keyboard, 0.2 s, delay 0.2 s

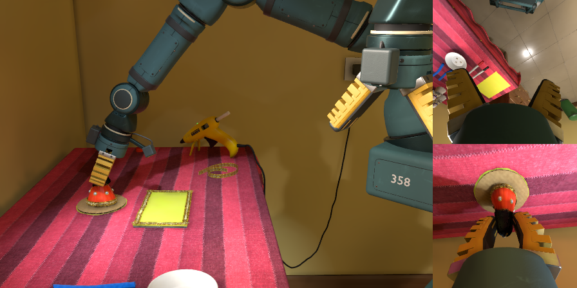R -272 350 947, -41 91 -3, 8 0 -100, 28. L 201 138 490, 0 100 0, 71 0 -71, 87. Camera 423, 0 28 96, 100 1 0

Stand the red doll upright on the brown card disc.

R> f1 s1 z30
